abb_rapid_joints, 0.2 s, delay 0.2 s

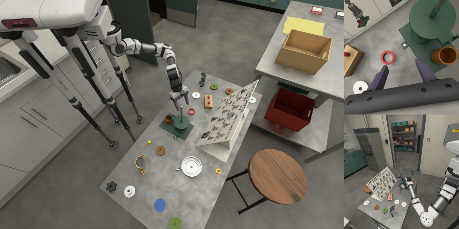R joints -35 62 89 125 126 85 -31, 628 -267 79, 24 -34 -91, -81 -59 1, 69. Torso joints 678. Base. Camera 589 -884 928, -3 54 -84, 100 -2 -5
MoveAbsJ [-35.4,61.9,88.7,125.5,125.6,85.5,-31.3], vmax, fine, tool0;
g_MoveTo 68.8;
Set_torso [678.5];
Set_base [0.0,0.0,0.0];

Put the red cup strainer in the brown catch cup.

MoveAbsJ [-33.0,61.3,88.2,115.6,127.9,81.4,-30.1], vmax, fine, tool0;
